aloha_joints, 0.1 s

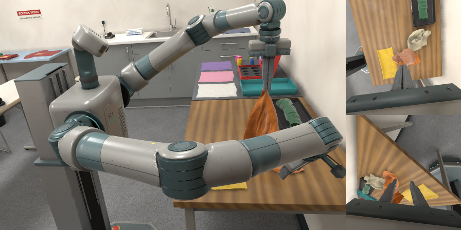R joints 102 35 -104 68 -44 73 -96, 723 -155 936, -7 58 -81, -85 -46 -25, 46. L joints 122 12 -103 61 120 -101 -42, 680 76 1129, 0 1 -100, 100 0 0, 2. Torso joints 575. Base. Camera 509 -925 1497, -16 89 -42, 99 13 -9
[2.134, 0.215, -1.789, 1.063, 2.088, -1.765, -0.739, 0.02, 1.785, 0.604, -1.823, 1.193, -0.774, 1.272, -1.683, 0.36, 0.575, 0.000, 0.000, 0.000]

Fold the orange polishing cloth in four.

[2.145, 0.211, -1.782, 1.042, 2.090, -1.786, -0.749, 0.02, 1.740, 0.652, -1.793, 1.256, -0.690, 1.200, -1.575, 0.36, 0.574, 0.000, 0.000, -0.001]
